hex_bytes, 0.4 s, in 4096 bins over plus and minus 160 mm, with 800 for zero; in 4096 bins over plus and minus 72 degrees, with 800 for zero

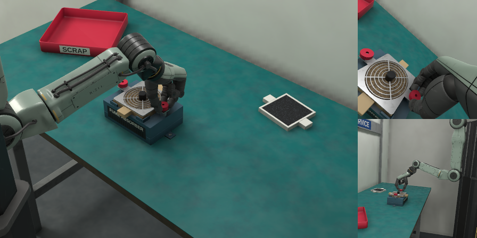R -34 893 1159, 0 100 0, 57 0 82, 17, tips 20 39 147, 31 75 149, 8 75 149, -14 51 68. Base. Camera 992, 1 63 78, 100 -1 0

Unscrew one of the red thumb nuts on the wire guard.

7FB7FA80C7F97FE4D7FA8800800800800800800800800800800800800800800800
